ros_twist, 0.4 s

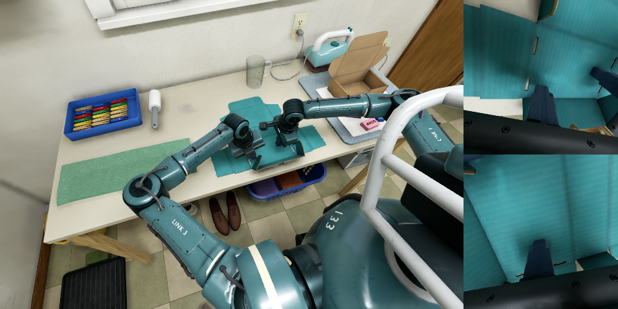R 494 -62 15, 14 -1 -99, 99 0 14, 0. L 456 64 37, 0 -32 -95, 0 -95 32, 0. Base. Camera 74 258 705, 52 -15 -84, -31 -95 -2

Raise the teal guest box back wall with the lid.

right_twist: {linear: {x: 0.000, y: 0.000, z: 0.000}, angular: {x: 0.00, y: 0.00, z: 0.00}}
right_gripper: {position: 0.000}
left_twist: {linear: {x: 0.110, y: 0.058, z: 0.122}, angular: {x: 0.41, y: 0.00, z: 0.00}}
left_gripper: {position: 0.000}
cmd_vel: {linear: {x: 0.000, y: 0.000}, angular: {z: 0.000}}
